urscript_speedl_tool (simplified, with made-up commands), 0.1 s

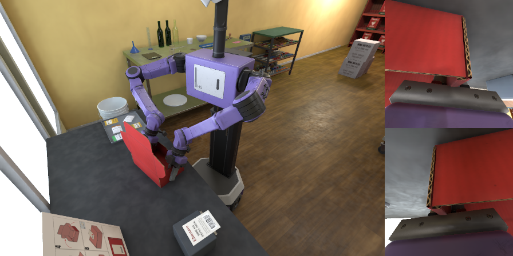R -280 738 745, -38 87 -32, 71 5 -70, 15. L -117 738 586, -32 86 -39, 72 -5 -69, 15. Base. Camera 763, -1 61 80, 100 2 0

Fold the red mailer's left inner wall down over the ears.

right: speedl(in_tool([-0.068, -0.076, 0.045, -0.04, 0.00, -0.07]), a=5)
right: rq_move(219)
left: speedl(in_tool([-0.060, -0.073, 0.030, -0.02, 0.01, -0.03]), a=5)
left: rq_move(220)
set_base([0.000, 0.000, 0.00])
